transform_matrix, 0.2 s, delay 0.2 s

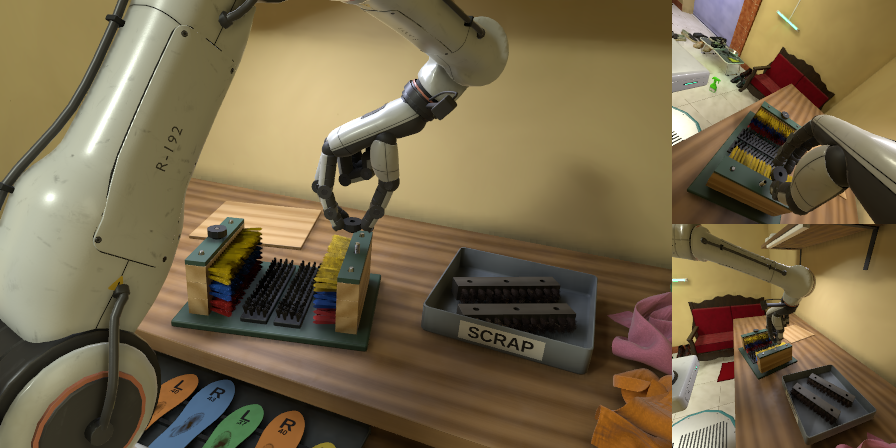R 585 -29 157, 2 4 -100, -13 99 4, 21, tips 21 44 176, 34 87 178, 9 86 177, -14 60 80, -31 59 72. Base. Camera -147 -295 461, 86 35 -38, 39 -92 4
matrix: -0.991 -0.133 0.022 0.585 -0.132 0.990 0.039 -0.029 -0.027 0.036 -0.999 0.157; gripper: 0.021; thumb: 0.021 0.044 0.176; index: 0.034 0.087 0.178; middle: 0.009 0.086 0.177; ring: -0.014 0.060 0.080; little: -0.031 0.059 0.072
base: 0.000 0.000 0.000

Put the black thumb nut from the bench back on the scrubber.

matrix: -0.988 -0.155 -0.003 0.581 -0.155 0.987 0.036 -0.031 -0.003 0.036 -0.999 0.148; gripper: 0.007; thumb: 0.023 0.058 0.172; index: 0.032 0.077 0.175; middle: 0.009 0.081 0.175; ring: -0.015 0.061 0.079; little: -0.030 0.059 0.072
